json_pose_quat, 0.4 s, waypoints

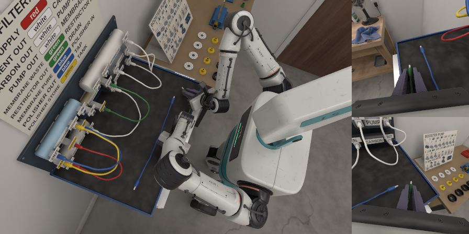R 395 -197 48, 58 -40 -71, -57 -82 0, 12. L 369 189 17, 8 70 -71, 99 -11 0, 20. Base. Camera 343 349 1030, 5 -38 -92, -93 -36 10
{"right": {"position": [0.395, -0.197, 0.048], "rotation": [0.113, 0.882, -0.278, 0.363], "gripper": 0.012}, "left": {"position": [0.369, 0.189, 0.017], "rotation": [0.255, -0.690, -0.615, -0.285], "gripper": 0.020}, "base": [0.000, 0.000, 0.000]}

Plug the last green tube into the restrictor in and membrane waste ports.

{"right": {"position": [0.395, -0.196, 0.048], "gripper": 0.000}, "left": {"rotation": [0.255, -0.691, -0.614, -0.284], "gripper": 0.000}}
